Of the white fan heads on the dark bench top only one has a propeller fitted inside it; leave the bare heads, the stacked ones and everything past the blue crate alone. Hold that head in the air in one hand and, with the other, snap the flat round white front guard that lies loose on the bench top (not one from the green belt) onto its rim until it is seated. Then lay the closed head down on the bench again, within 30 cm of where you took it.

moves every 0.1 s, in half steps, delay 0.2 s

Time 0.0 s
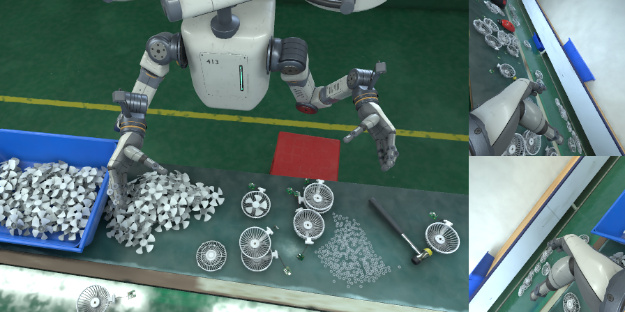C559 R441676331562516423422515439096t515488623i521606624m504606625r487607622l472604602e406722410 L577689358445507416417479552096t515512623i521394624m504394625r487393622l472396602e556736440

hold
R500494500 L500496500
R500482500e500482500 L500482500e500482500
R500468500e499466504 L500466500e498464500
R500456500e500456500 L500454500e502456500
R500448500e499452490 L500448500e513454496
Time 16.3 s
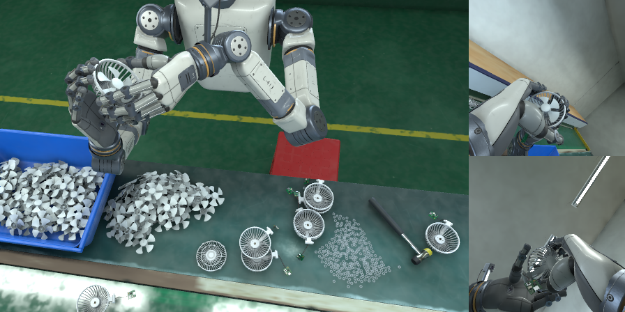C559 R447610347577436502436424510078t515503625i522596625m504596625r488590622l472591608e422695394 L447607346400505497499520598096t515512623i521394624m503394625r488393622l472397603e535665362

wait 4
L518486501
L538472500
L557466494
L566468492
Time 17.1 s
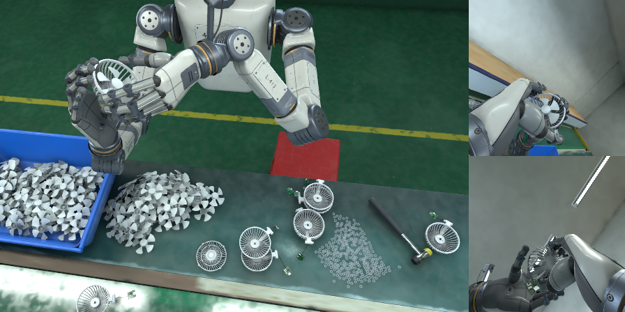C559 R447610347577436502436424510078t515503625i522596625m504596625r488590622l472591608e422695394 L450605346400505497499520598096t515512623i521394624m503394625r488393622l472397603e537663361

L560476491
L548482493
L527492496
hold
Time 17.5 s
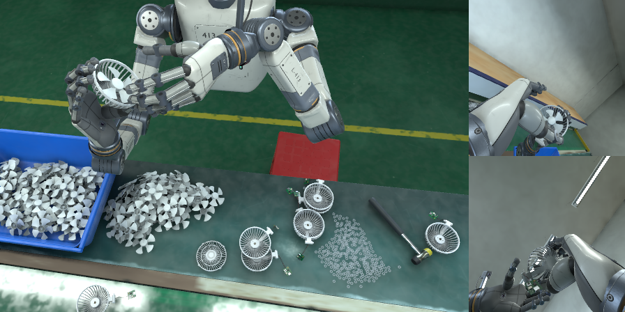C559 R447610347577436502436424510078t515503625i522596625m504596625r488590622l472591608e422695394 L463599344400505498499520598096t515512623i521394624m503394625r488393622l472397603e545661362

L500500498
hold
hold
Rt503555486i497468498 Lm501501500
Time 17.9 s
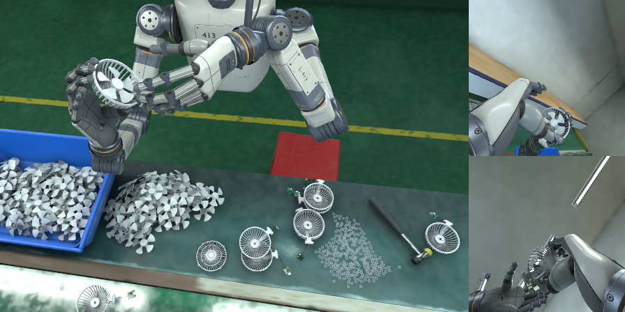C559 R447610347577436502436424510078t515503625i522596625m504596625r488590622l472591608e422695394 L464599344400505498499520598096t515512623i521394624m503394625r488393622l472397603e546660362

Li498500500m500512501r500507501l500499500
Li496500500m501543488r500533498l501517506
Li495500499m502559464r501562474l505548500
Li496500500m502546454r502556453l507563474
Lm502522464r501533449l505546453
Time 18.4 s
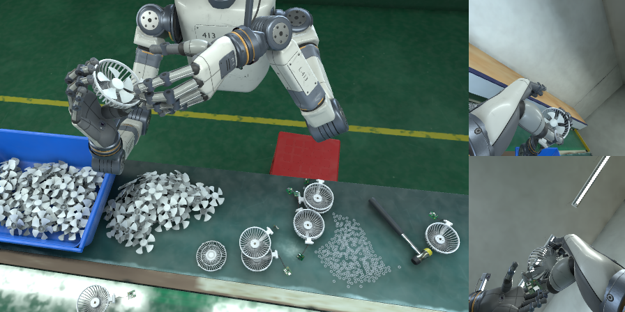C559 R447610347577436502436424510078t515503625i522596625m504596625r487590622l472591608e422695394 L464599344400505498499520598089t515512623i518395624m504422621r488413622l472405607e546660362

Lm501505484r501509471l502518458
Lm500502493r501501491l500500480
Lm500500495r500500498l501500497
Lr500499496l501500497
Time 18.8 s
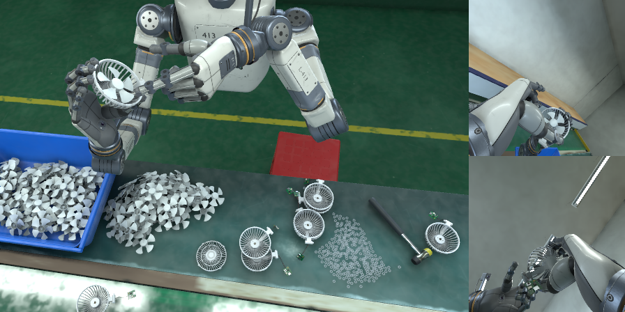C559 R447610347577436502436424510078t515503625i522596625m504596625r487590622l472591608e422695394 L464599344400505498499520598072t515512623i516394624m506456578r490460570l478461562e546660362

Ll500500498
Lr500500498l500499497
Lr500500499
hold
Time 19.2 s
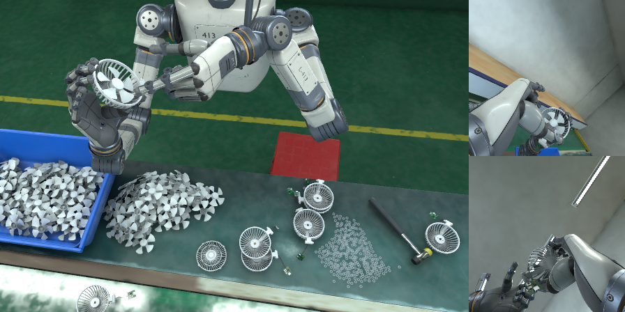C559 R447610347577436502436424510078t515503625i522596625m504596625r487590622l472591608e422695394 L464599344400505498499520598072t515512623i516394624m506456574r490460566l479461559e546660362

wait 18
L513522492497502491500
L529546484496504483500
L544564476496504475500
L551576471494506471500
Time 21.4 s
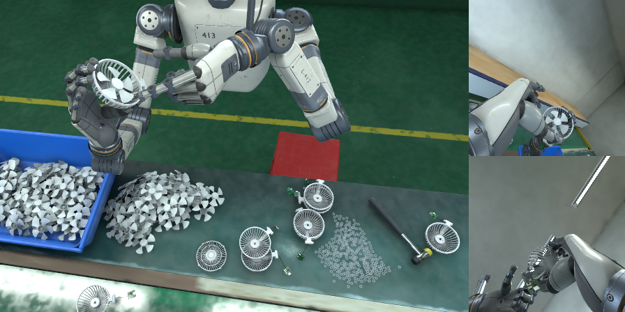C559 R447610347577436502436424510078t515503625i522596625m504596625r487590622l472591608e422695394 L468605342401514499502522598072t515512623i516394624m506456574r490460566l479461559e550663363

L553584469495506467500
L553584467495506467500
L549582469495506467500
L547586471495506467500
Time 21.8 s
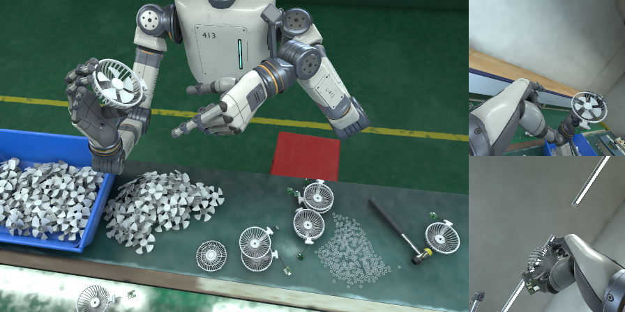C559 R447610347577436502436424510078t515503625i522596625m504596625r487590622l472591608e422695394 L480624335407537502512524596072t515512623i516394624m506456574r490460566l479461559e564669370

L539590471495506467500
L529594470493506469500
L517598470495506469500
L508600471495506469500
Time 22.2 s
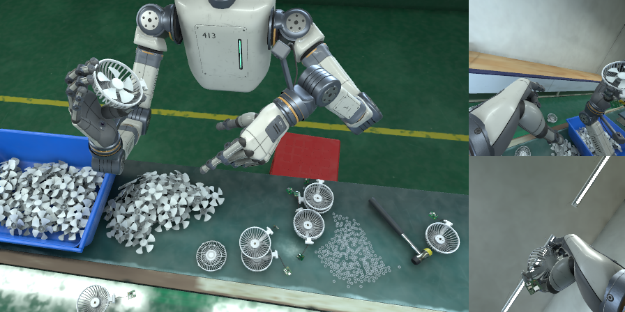C559 R447610347577436502436424510078t515503625i522596625m504596625r487590622l472591608e422695394 L488645329419558504522524595072t515512623i516394624m506456574r490460566l479461559e571673376

L504600474495504469500
L502600474495504469500
L502602474495506469500
L500600474494506471500
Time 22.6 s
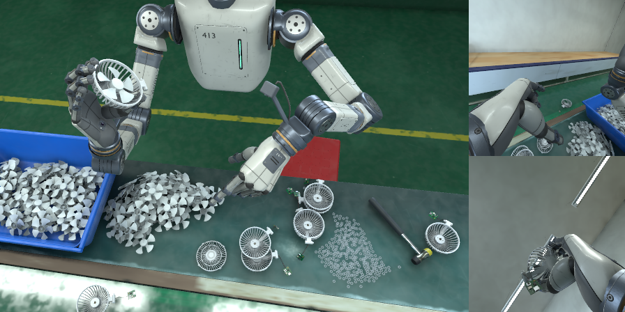C559 R447610347577436502436424510078t515503625i522596625m504596625r487590622l472591608e422695394 L490668323435576505532521593072t515512623i516394624m506456574r490460566l479461559e572677378

L492600474494504471500
L481602475495506467500
L471598479493506467500
L462596482493506467500e459510480
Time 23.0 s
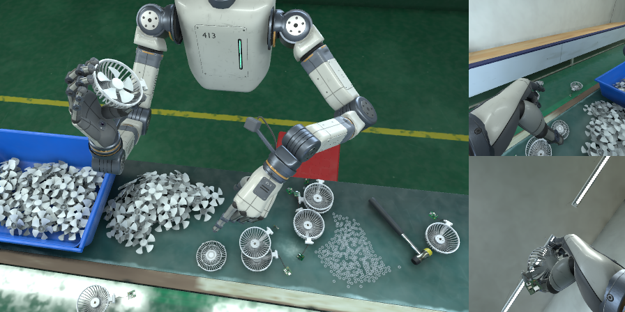C559 R447610347577436502436424510078t515503625i522596625m504596625r487590622l472591608e422695394 L488691318455589505540515590072t515512623i516394624m506456574r490460566l479461559e568681378

L454594483493506467500
L448592484493506465500
L445592486493504465500
L449590486495504469500
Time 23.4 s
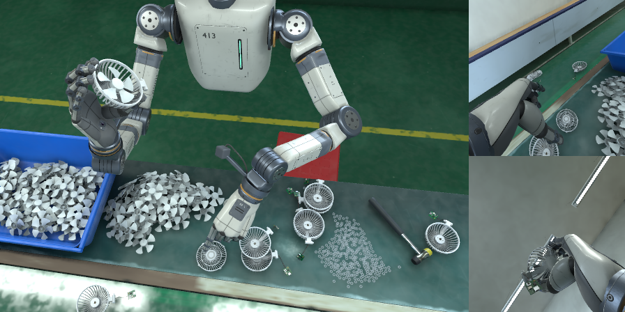C559 R447610347577436502436424510078t515503625i522596625m504596625r487590622l472591608e422695394 L480709314476597503547509588072t515512623i516394624m506456574r490460566l479461559e557683373

L457588488496504475500
L465588491495504479500
L479588495496502487500
L488582496497502493500
